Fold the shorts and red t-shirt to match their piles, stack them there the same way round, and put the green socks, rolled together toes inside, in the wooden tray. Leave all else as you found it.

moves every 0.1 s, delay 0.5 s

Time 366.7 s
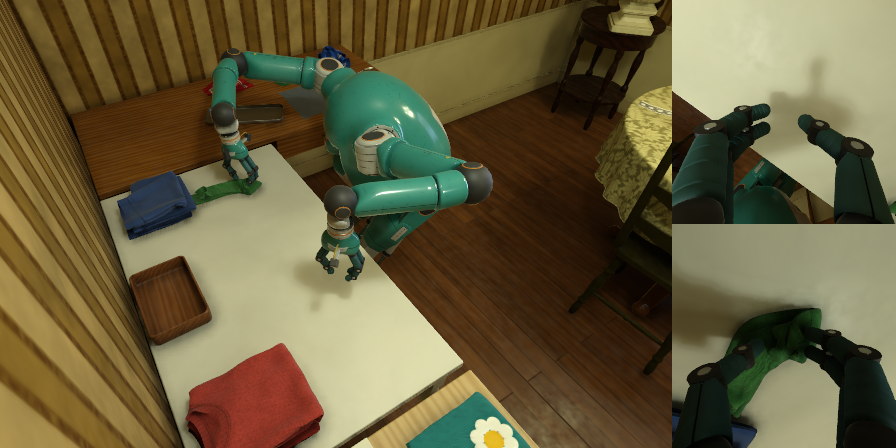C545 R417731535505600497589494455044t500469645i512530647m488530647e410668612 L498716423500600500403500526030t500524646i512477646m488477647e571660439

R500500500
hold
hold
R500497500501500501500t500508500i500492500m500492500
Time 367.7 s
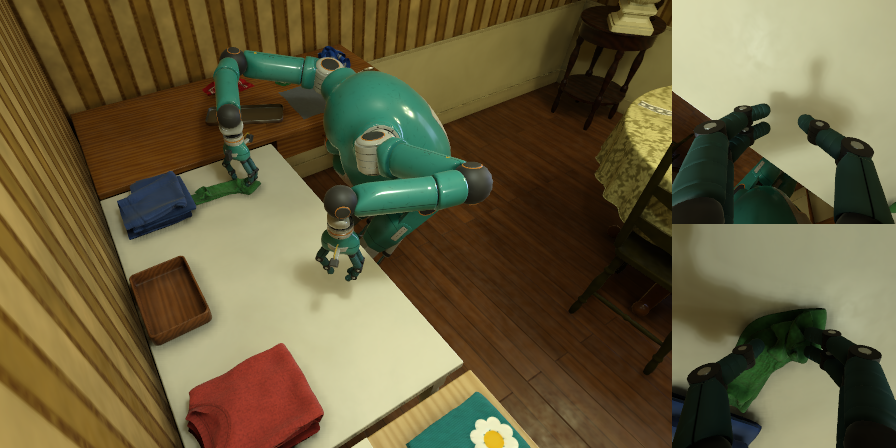C545 R417731536498600501589502455037t500473646i512527647m488527647e411666609 L498716423500600500403500526030t500524646i512477646m488477647e571660439

R512498494503499507500t500502499i500498499m500498499
R512499494503499506500t500494502i500503501m500503501e506490481
R512500494503500506500t500491504
R513501494503500507500
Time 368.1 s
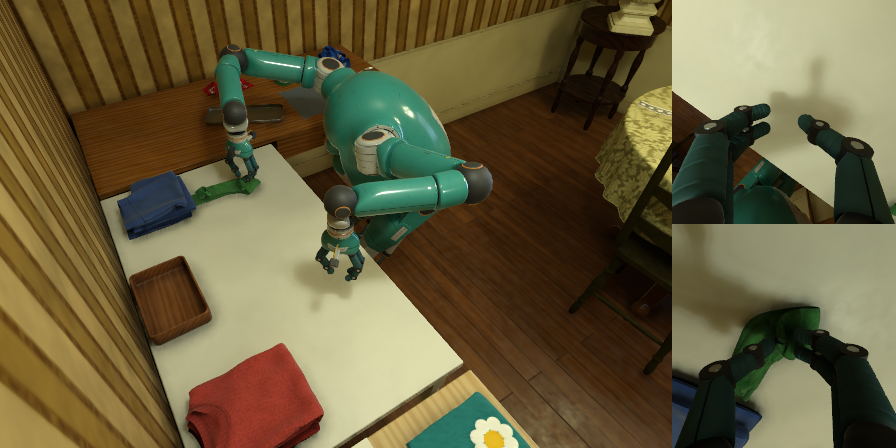C545 R419727535491599505589511455019t500482645i512518646m488518646e412662604 L498716423500600500403500526030t500524646i512477646m488477647e571660439

R512503494503500507500
R511506494503500507500
R510507495503500506500
R508507497503500505500
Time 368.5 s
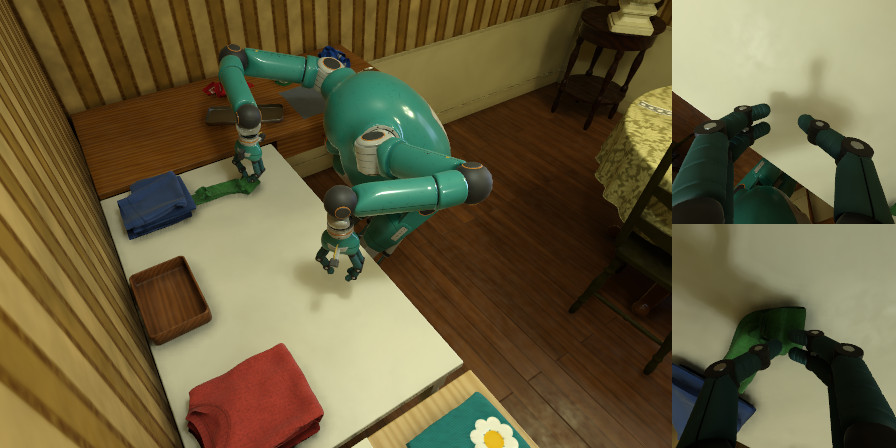C545 R424726532480598510587522457013t500485644i512515645m488515645e414658596 L498716423500600500403500526030t500524646i512477646m488477647e571660439

R505506498502500503500
hold
hold
R500500500500500500500
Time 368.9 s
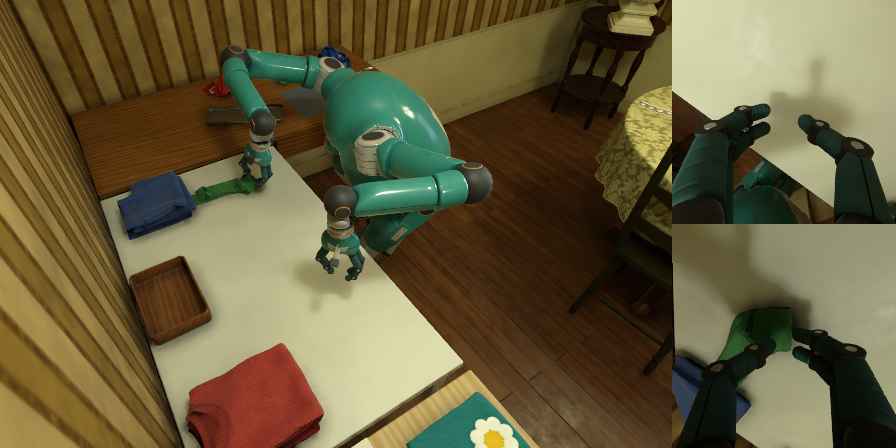C545 R429728529470594514584533458017t500482645i512517646m488517646e417657587 L498716423500600500403500526030t500524646i512477646m488477647e571660439

hold
Rt500495500i500505500m500505500
R499497500499500499500t500487500i500513500m500513500
R497493501499500497500t500479500i500521500m500521500
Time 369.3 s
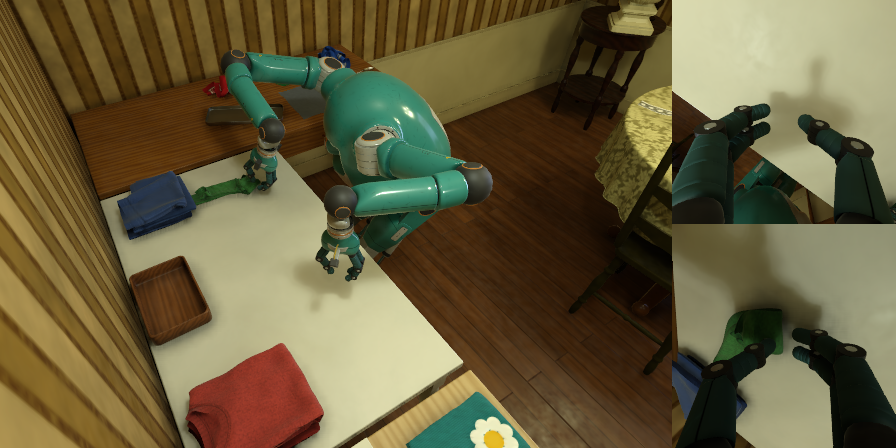C545 R431730529467593516583537458017t500482645i512517646m488517646e418658584 L498716423500600500403500526030t500524646i512477646m488477647e571660439

R495489503498500495500t500478500i500522500m500522500
R494488504497500493500t500485500
R491490505496500493500i500508500m500508500
R489492505496500493500
R488495506496500493500
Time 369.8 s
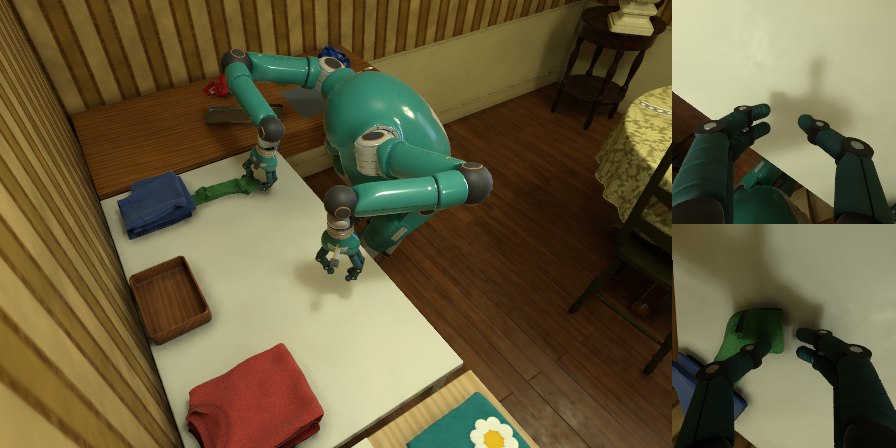C545 R431728529468594516584535458040t500471646i512528646m488528646e417657585 L498716423500600500403500526030t500524646i512477646m488477647e571660439

R488498507497500493500
R487500507497500494500
R487500507498500495500
R487500507498500495500
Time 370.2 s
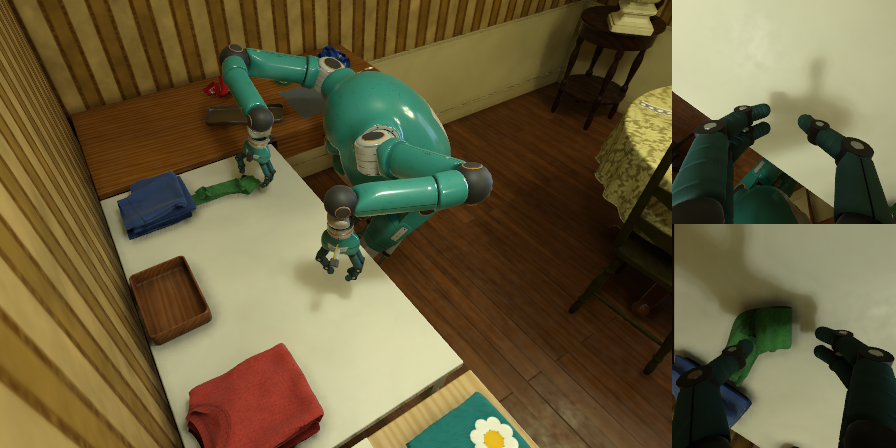C545 R427724531478597510587524457069t500456646i512542646m488542646e415657594 L498716423500600500403500526030t500524646i512477646m488477647e571660439

R487501507498500495500
R488501507497500494500
R489501506496500493500
R492502504495501491500e498507516
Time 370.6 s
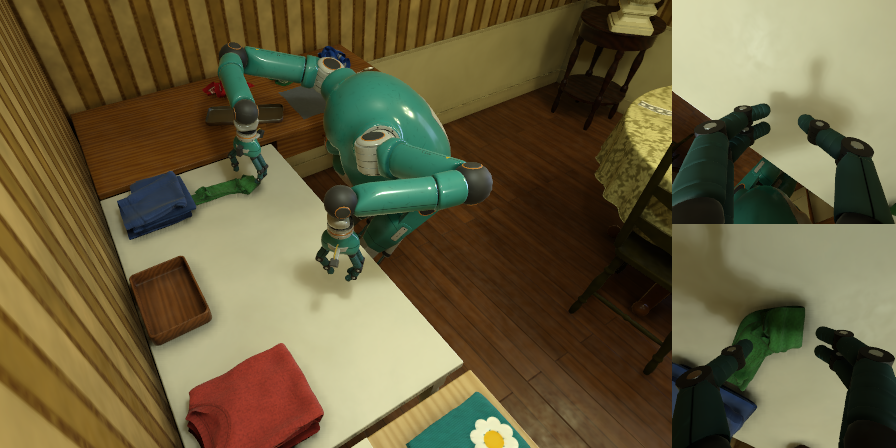C545 R422724534487599506589514456069t500456646i512543646m488543647e412660603 L498716423500600500403500526030t500524646i512477646m488477647e571660439

R495504502495500489500e498509513
R497506501494500488500e498511513
R498507501494500488500e497515513
R498509501494500488500e498516512 Le500501499
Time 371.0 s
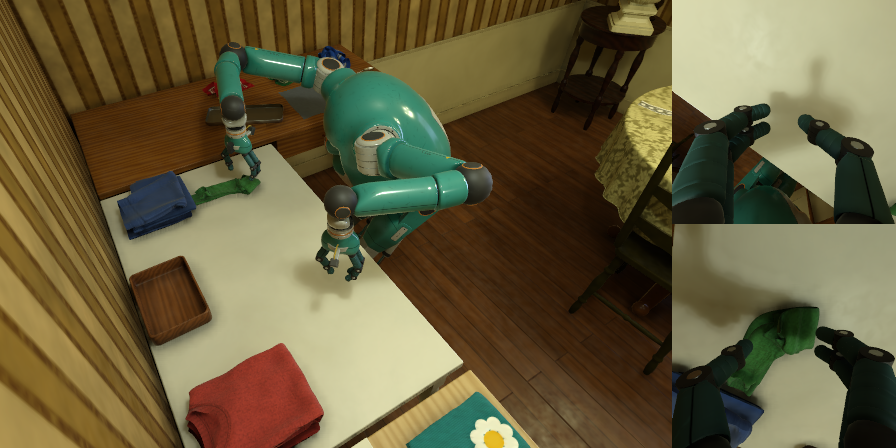C545 R417724537497600502589504455069t500456646i512543646m488543647e411663610 L498716423500600500403500526030t500524646i512477646m488477647e571660439

R498510501494500489500
R498510501496500491500
R499506500497500494500
R500504500498500497500
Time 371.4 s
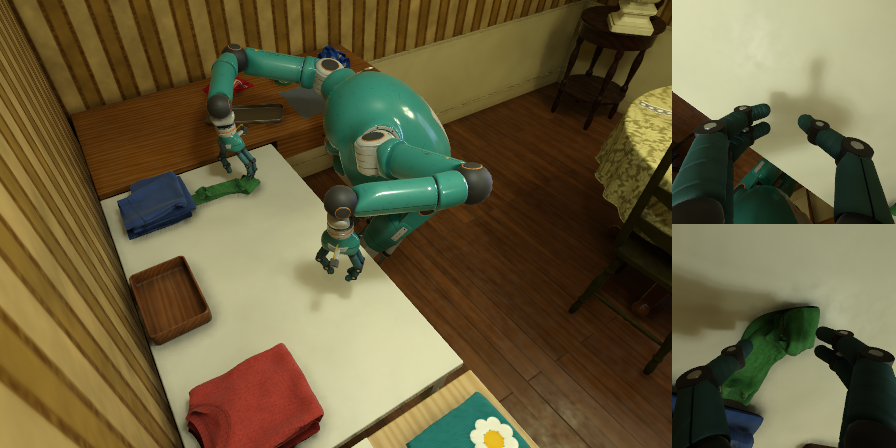C545 R416726537514599493588485456069t500456646i512543646m488543647e410668616 L498716423500600500403500526030t500524646i512477646m488477647e571660439

R500501500
hold
hold
R501500500500500499500t500505500i500495500m500495500
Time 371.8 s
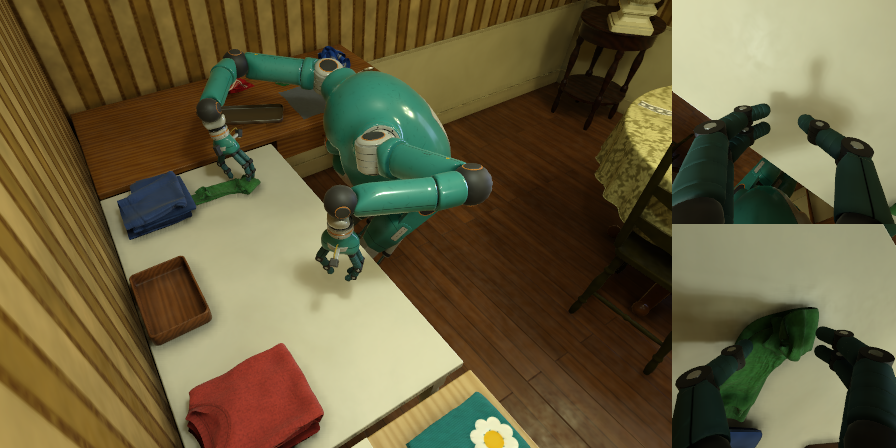C545 R415730537527595487585470458069t500456646i512543646m488543647e410674619 L498716423500600500403500526030t500524646i512477646m488477647e571660438

R501500499
R501501499t500505500i500495500m500495500
Rt500505500i500495500m500495500
R502501500t500505500i500495500m500495500
R502501499500500499500t500505500i500495500m500495500
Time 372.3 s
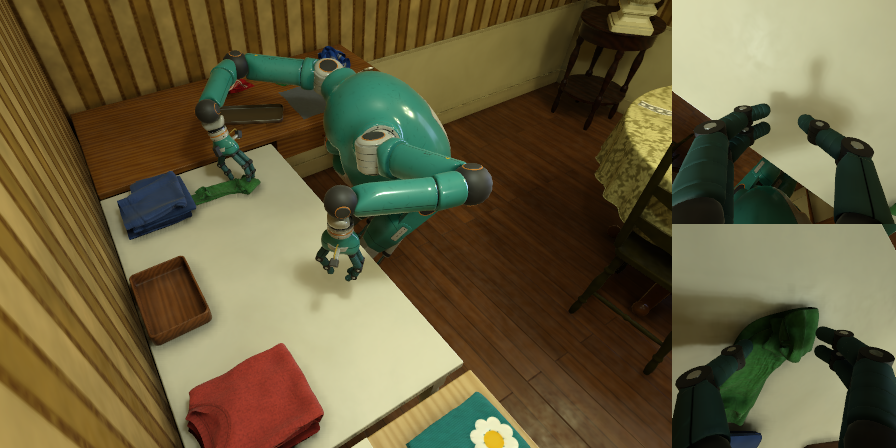C545 R415730537528595486585469458069t500456646i512543646m488543647e410674620 L498716423500600500403500526030t500524646i512477646m488477647e571660438

Rt500505500i500495500m500495500
R501500500499500499500t500505500i500495500m500495500
R501500500t500505500i500495500m500495500
R501500500t500505500i500495500m500495500
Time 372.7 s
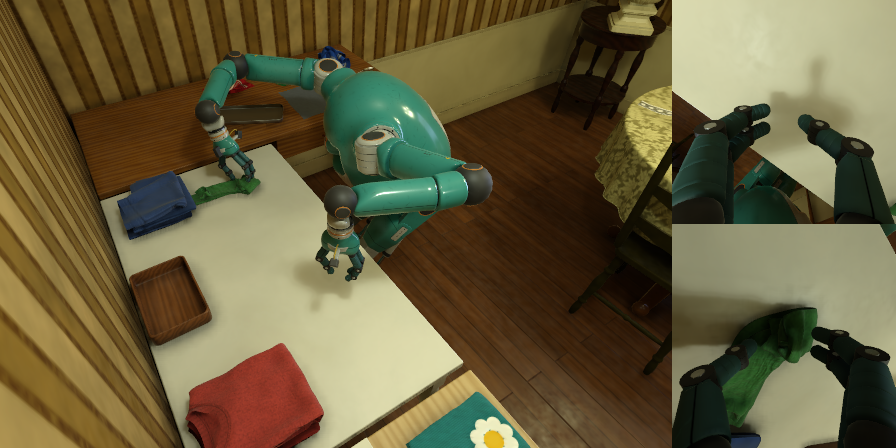C545 R416731537529595486585468458057t500462646i512537647m488537647e410675620 L498716423500600500403500526030t500524646i512477646m488477647e571660438

R501501499500500499500t500505500i500495500m500495500
R501501499t500506500i500495500m500495500
R501501499499500499500t500505500i500495500m500495500
R501500499499500499500t500505500i500495500m500495500
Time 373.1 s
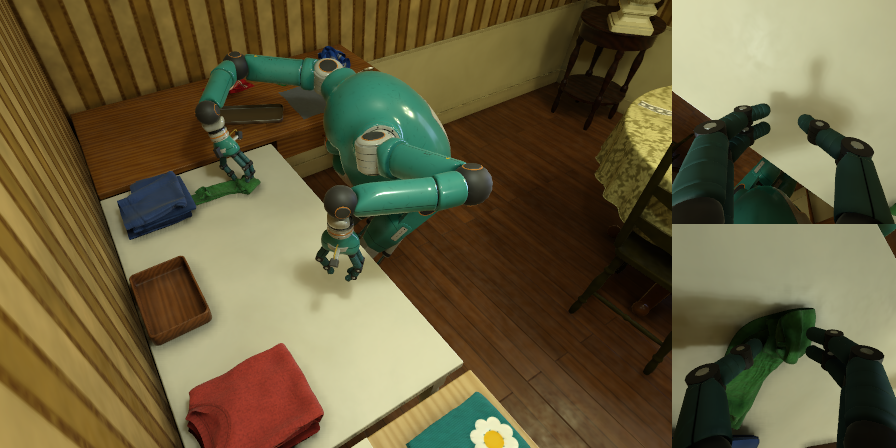C545 R416731537530594485584466458046t500468646i512531647m488531647e410675620 L498716423500600500403500526030t500524646i512477646m488477647e571660438

R501500500499500498500t500505500i500495500m500495500
R501500500t500505500i500495500m500495500
R501501500499500498500t500505500i500495500m500495500
R501501499499500498500t500505500i500495500m500495500
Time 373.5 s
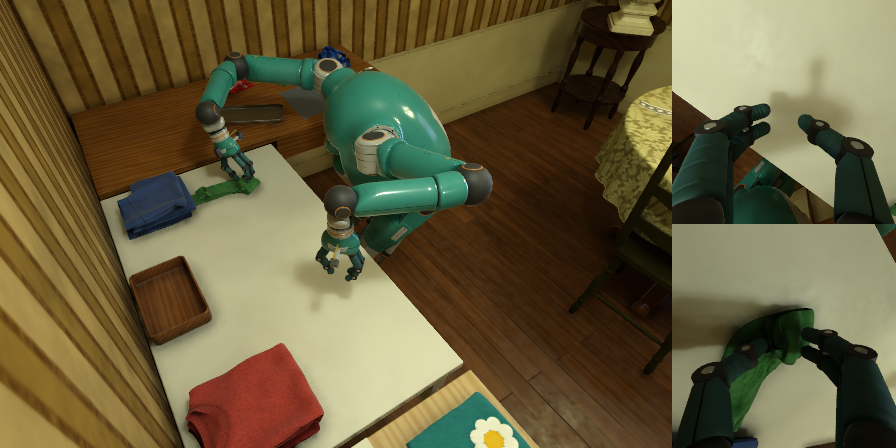C545 R417731536531594485584465458033t500475646i512525647m488525647e410676620 L498716423500600500403500526030t500524646i512477646m488477647e571660438

R501501499499500497500t500505500i500495500m500495500
R501501499499500497500t500505500i500495500m500495500
R501501500498500497500t500505500i500495500m500495500
R501500500498500496500t500505500i500495500m500495500
